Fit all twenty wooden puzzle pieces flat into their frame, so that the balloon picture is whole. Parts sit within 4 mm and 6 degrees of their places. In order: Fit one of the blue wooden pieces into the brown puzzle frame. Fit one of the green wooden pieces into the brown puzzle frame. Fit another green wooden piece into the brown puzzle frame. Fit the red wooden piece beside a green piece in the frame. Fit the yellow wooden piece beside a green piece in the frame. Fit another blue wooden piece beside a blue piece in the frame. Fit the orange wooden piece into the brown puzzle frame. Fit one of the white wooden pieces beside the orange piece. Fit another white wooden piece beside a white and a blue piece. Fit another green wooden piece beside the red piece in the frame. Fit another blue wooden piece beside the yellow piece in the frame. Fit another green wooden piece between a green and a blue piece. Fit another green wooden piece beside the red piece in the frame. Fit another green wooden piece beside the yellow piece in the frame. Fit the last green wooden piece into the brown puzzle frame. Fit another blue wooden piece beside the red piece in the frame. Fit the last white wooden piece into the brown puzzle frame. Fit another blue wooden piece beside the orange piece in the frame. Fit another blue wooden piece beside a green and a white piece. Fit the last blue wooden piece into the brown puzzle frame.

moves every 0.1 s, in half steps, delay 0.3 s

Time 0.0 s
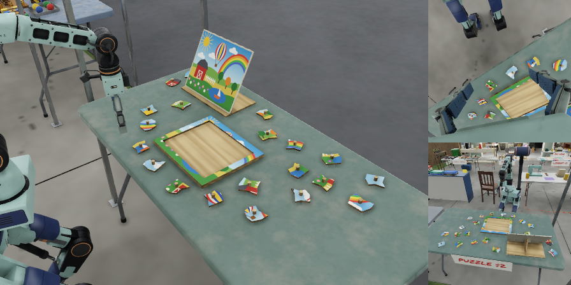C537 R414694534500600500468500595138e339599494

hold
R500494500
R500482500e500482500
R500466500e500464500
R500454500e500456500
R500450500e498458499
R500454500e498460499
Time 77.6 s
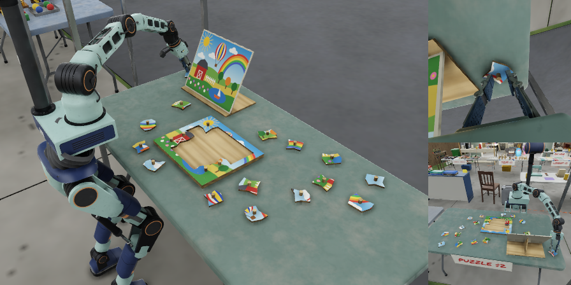C537 R456752742533591524441500581035e399657650

hold
hold
hold
hold
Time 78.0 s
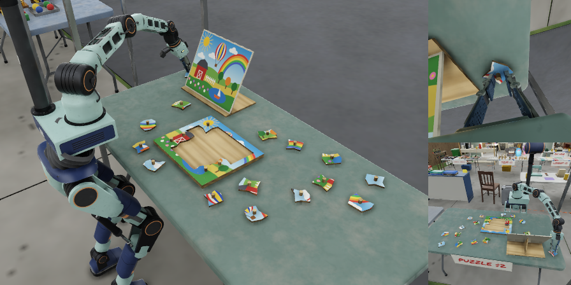C537 R456752741533591524441500581015e399657650

hold
hold
R500484500
R500466500
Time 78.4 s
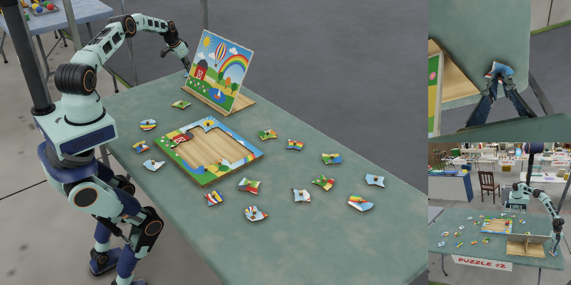C537 R456752741533591524441500581013e399657650

R499442498
R497426495
R492404491
R484390484
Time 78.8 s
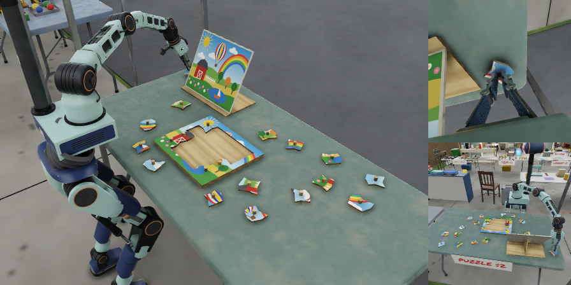C537 R456745741533591524441500581013e398651649

R472390470
R462406458
R450442449
R447478444
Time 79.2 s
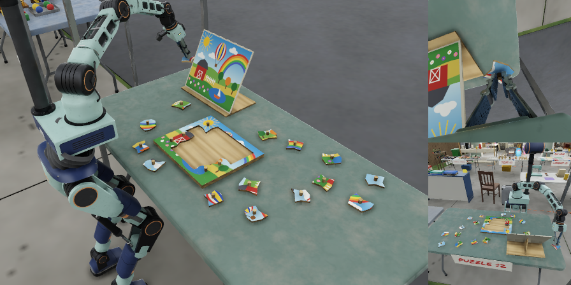C537 R453723738533591525441500580013e394633645

R458500454497500499500
R471500469
R484502484
hold
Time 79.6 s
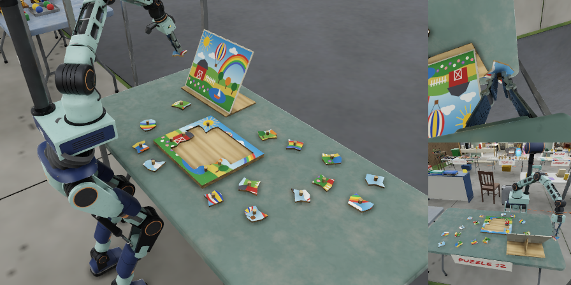C537 R443716727533591525441500580013e385617637

hold
hold
hold
B500498500
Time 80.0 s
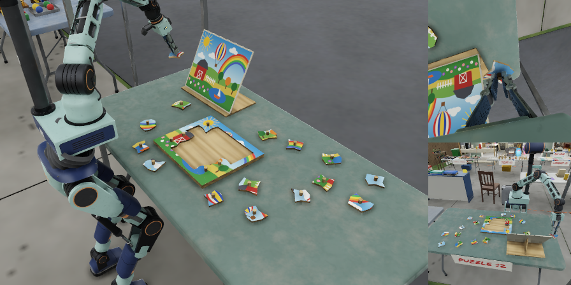C537 R441716725533591524441500581013e384615636

B500496500
B500493500
B500490500
B500486500
B500483500
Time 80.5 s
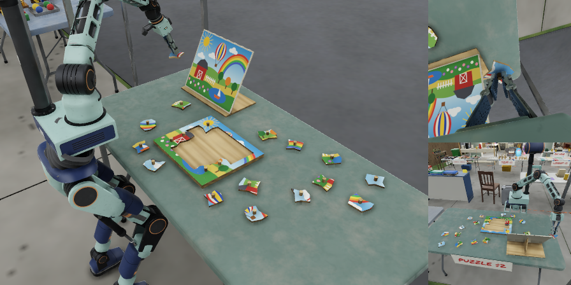C537 R441716725533591524441500581013e385615635

B499481500
B499479500
B500476500
B500473500
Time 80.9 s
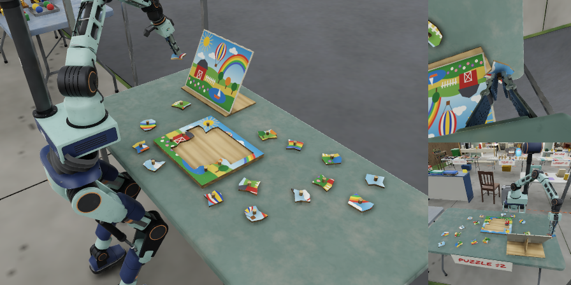C537 R445716720533591524441500581013e389615629

B500471499
B499470499
B499468500
B499466500
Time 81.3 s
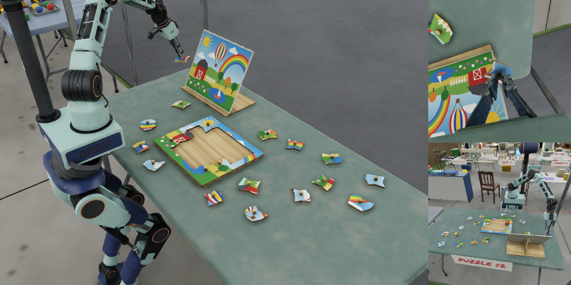C537 R452716711533591524441500581013e396615620

B500464500
B500463500
B500461500
B499461499
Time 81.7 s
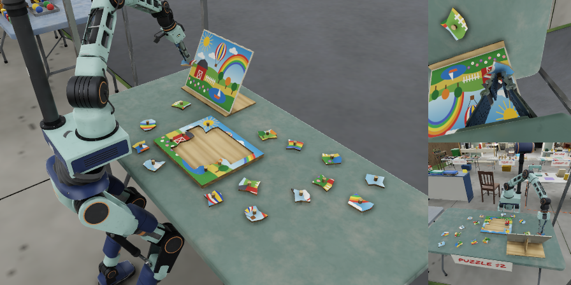C537 R460716699533591524441500581013e404615608

B499461499
B499461500
B500460500
B500460500
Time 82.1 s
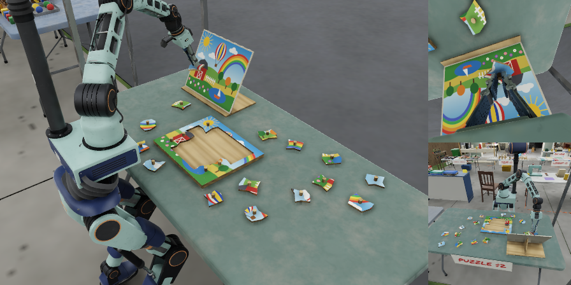C537 R470716685533591524441500581013e414615594

B499461500
B499462500
B499462500
B500463499
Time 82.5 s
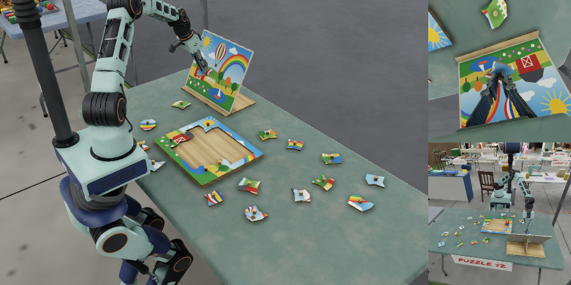C537 R480716671533591524441500581013e424615581

B500464499
B500466500
B499468500
B499470500
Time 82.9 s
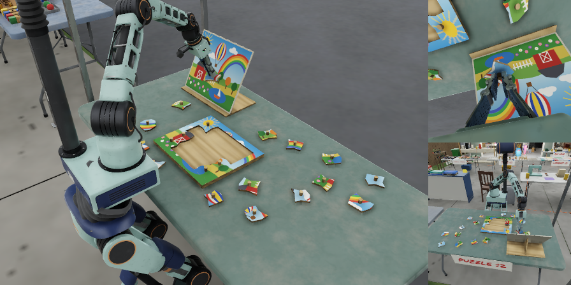C537 R490716658533591524441500581013e434615567

B499471500
B500474500
B500477500
B500479500
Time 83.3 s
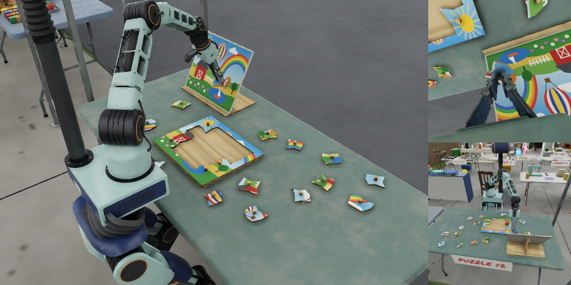C537 R498716647533591524441500581013e442615556

B500481500
B500484500
B500488500
B499491500
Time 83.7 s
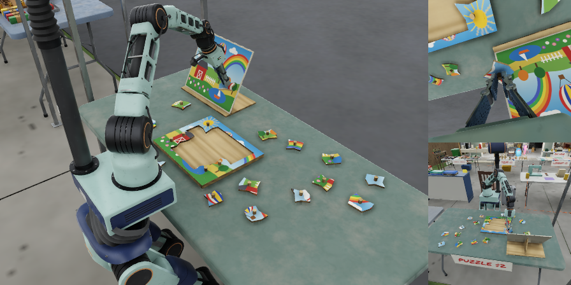C537 R504716639533591524441500581013e447615549

B499493500
hold
hold
hold
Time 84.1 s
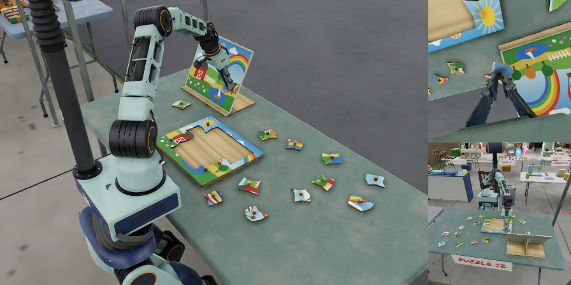C537 R507716635533591524441500581013e450615545

hold
hold
R492500486500506500500
R484500470498512501500
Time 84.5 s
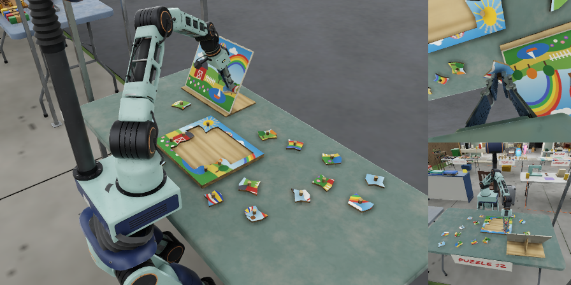C537 R507716634533591524441500581013e450615545

R473498451500520503500
R466502434500528503500
R455512414497536502500
R449526406496542501500
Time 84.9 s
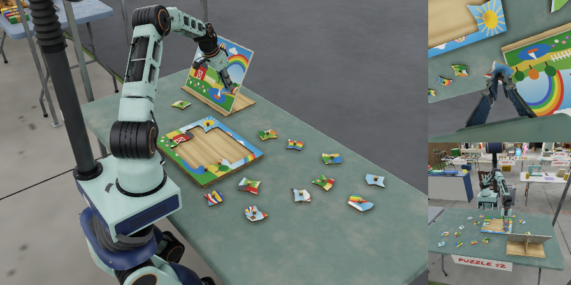C537 R505716630534592522446500584013e446612543

R456556416497546500500
R466582434499544498500
R479590456499540498500
R486582473499532498500
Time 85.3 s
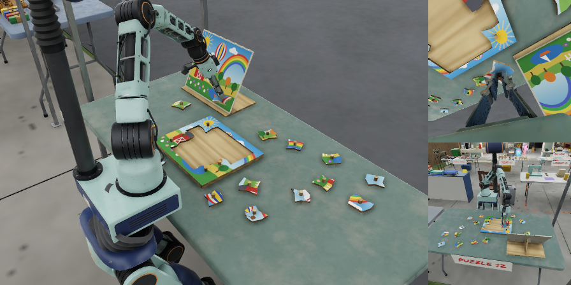C537 R494720612537592512471499596013e433607539

R494562487499524498500
R497542495499516498500
R499520498
hold
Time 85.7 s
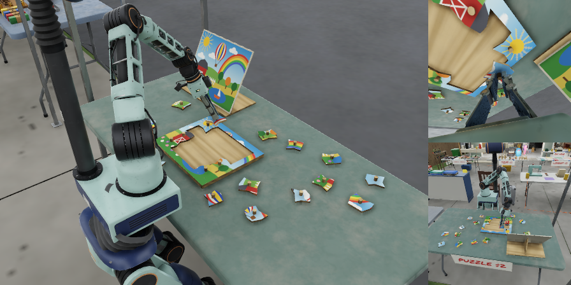C537 R490738603540592500498500600013e426618547

R500500500503500500500
R500500500
R500500500500500500500
hold
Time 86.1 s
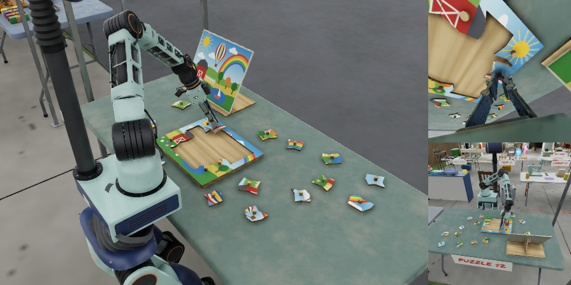C537 R490742603540591498503500600013e426620548

hold
hold
R502504499
R502508499
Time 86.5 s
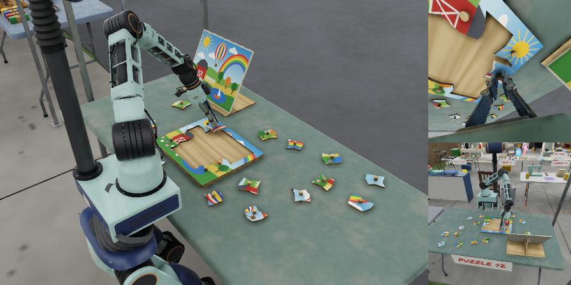C537 R490742603540591499504500600013e426620548

R502510499
R500512500
R500512500
R500512500
R500512500
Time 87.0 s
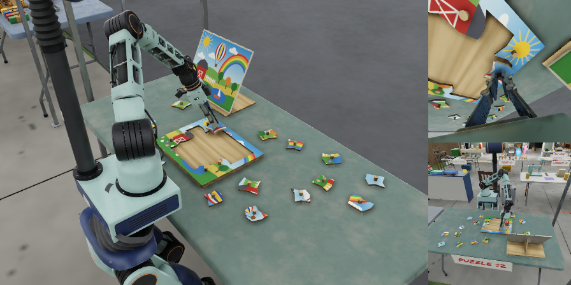C537 R490743603540591499504500600013e426621549

R500512500
R500510500
R500510500
R500510500
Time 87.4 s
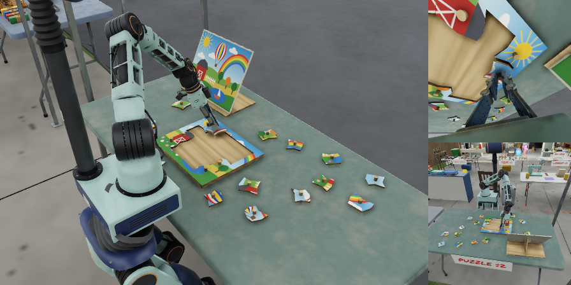C537 R490746603540591499503500600013e426623550

R500508503
R498506504
R500506503
R501506502
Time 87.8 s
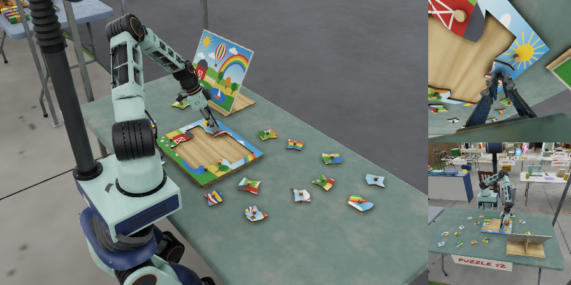C537 R491748603540591499504500600013e426624551

R501504502
hold
R500500500
hold
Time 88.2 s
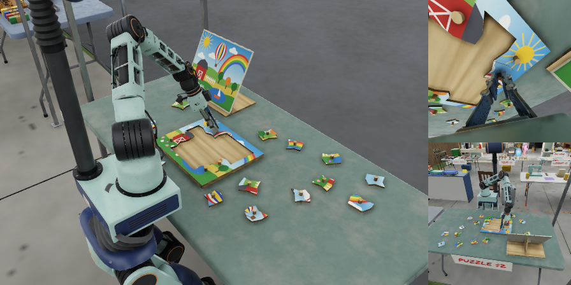C537 R490749603540591499503500600013e426625551

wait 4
R501500502500500500522
hold
hold
hold
R500498500
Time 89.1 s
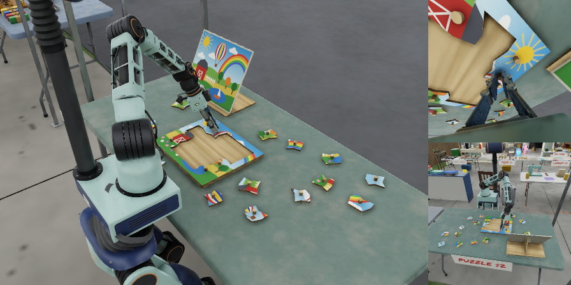C537 R490749604540591499503500600021e426625551

R500490500
R500482500
R499478498
R499478498
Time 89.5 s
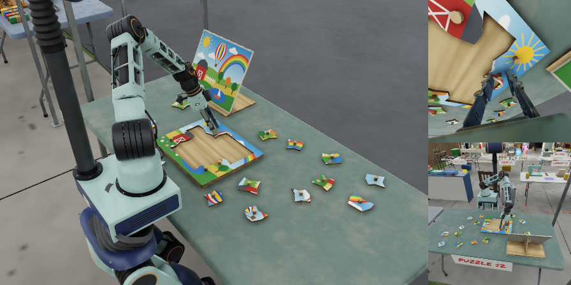C537 R490749604540591499503500600035e426624551

R500486500
hold
hold
hold
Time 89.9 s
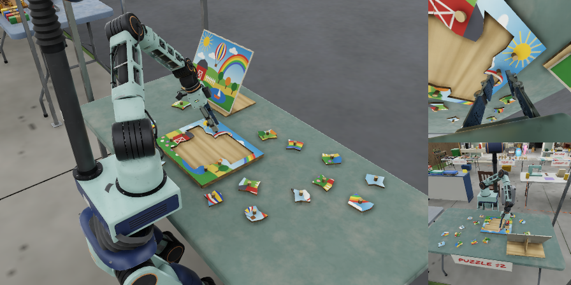C537 R490745604540592499503500600035e426622549

hold
B501503500
B502508500
B503509500
hold
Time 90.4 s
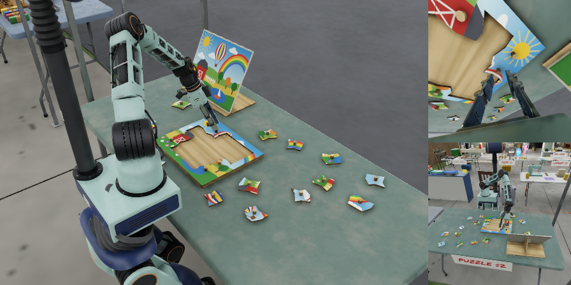C537 R490744604540592499503500600035e426622550

hold
hold
hold
R500498500
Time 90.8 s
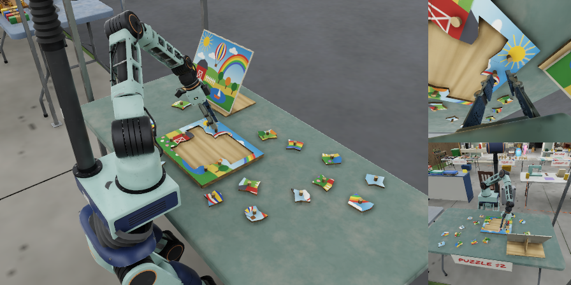C537 R490744606540591499503500600035e425622552

R506486498500500503500
R514474495501500504500
R536470489500500507500
R561474482500502510500
R588484475499502513500
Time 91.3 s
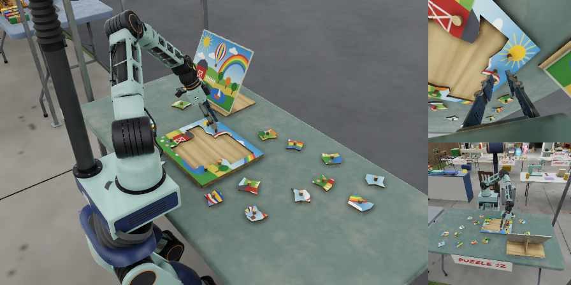C537 R490742606539592499503500600035e427619551

R606494470500500514500
R614500467501500516500
R616498468501502516500
R614498467501502516500
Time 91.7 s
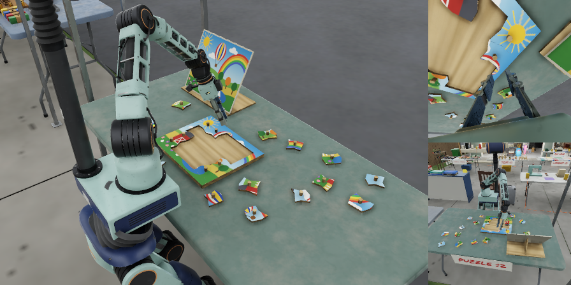C537 R505738601532595498504500600035e444615548

R614500467501500516500
R617500465501500516500
R615500466501502516500
R614500467501502516500
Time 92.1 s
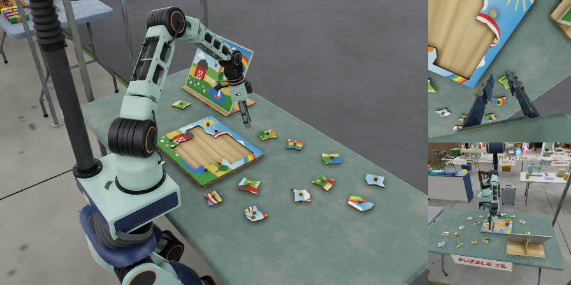C537 R530738594520598499505500600035e468618544

R608502469503502515500
R599500470502500513500
R580500476501500509500
R559500483500502507500
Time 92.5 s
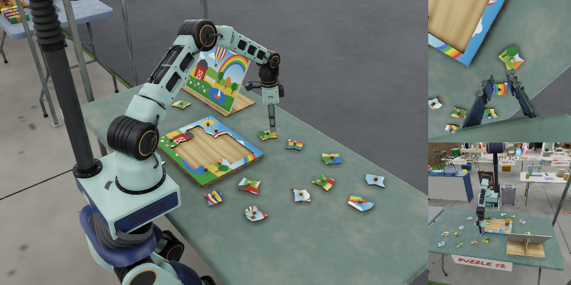C537 R554738586508600499506500600035e490629538

R539500490
R519500496501500502500
hold
R500500500
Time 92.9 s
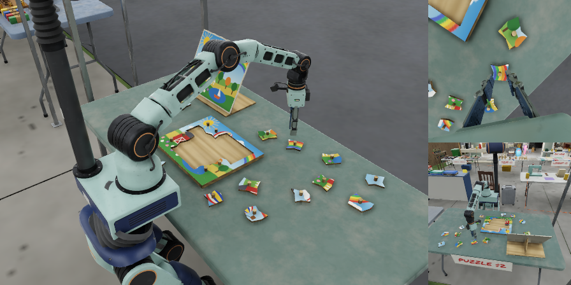C537 R570738581500600500507500600035e501641534

hold
hold
hold
R498518501
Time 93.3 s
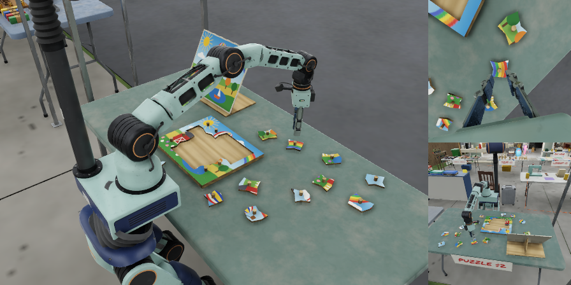C537 R571738581500600500507500600035e502642534

R498540501
R498556501
R501556502
R500550500
